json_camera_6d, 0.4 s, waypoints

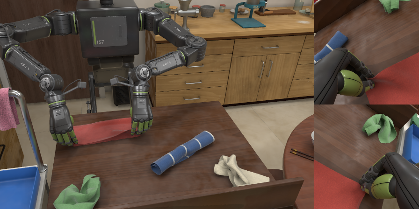R -305 133 1037, 14 79 60, 26 55 -79, 0, tips 14 44 124, 22 50 125, 4 50 126, -13 47 122, -27 49 110. L -88 104 1091, -19 83 52, -24 -55 80, 0, tips 16 -37 125, 22 -51 126, 3 -46 125, -13 -47 121, -28 -49 109. Base. Camera 1496, 1 -84 -54
{"right": {"position": [-0.305, 0.133, 1.037], "rotation": [0.957, -0.264, 0.125, 0.256, 0.555, -0.792], "gripper": 0.000, "thumb": [0.014, 0.044, 0.124], "index": [0.022, 0.050, 0.125], "middle": [0.004, 0.050, 0.126], "ring": [-0.013, 0.047, 0.122], "little": [-0.027, 0.049, 0.110]}, "left": {"position": [-0.088, 0.104, 1.091], "rotation": [-0.954, -0.026, -0.300, -0.236, -0.553, 0.799], "gripper": 0.000, "thumb": [0.016, -0.037, 0.125], "index": [0.022, -0.051, 0.126], "middle": [0.003, -0.046, 0.125], "ring": [-0.013, -0.047, 0.121], "little": [-0.028, -0.049, 0.109]}, "base": [0.000, 0.000, 0.000]}

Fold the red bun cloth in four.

{"right": {"position": [-0.299, 0.137, 1.040], "rotation": [0.957, -0.263, 0.125, 0.256, 0.555, -0.792], "gripper": 0.000, "thumb": [0.016, 0.053, 0.121], "index": [0.021, 0.042, 0.123], "middle": [0.004, 0.047, 0.124], "ring": [-0.013, 0.048, 0.122], "little": [-0.027, 0.050, 0.110]}, "left": {"position": [-0.083, 0.108, 1.093], "rotation": [-0.954, -0.026, -0.300, -0.236, -0.553, 0.799], "gripper": 0.000, "thumb": [0.016, -0.050, 0.121], "index": [0.021, -0.043, 0.123], "middle": [0.004, -0.044, 0.124], "ring": [-0.013, -0.047, 0.121], "little": [-0.028, -0.050, 0.109]}, "base": [0.000, 0.000, 0.000]}
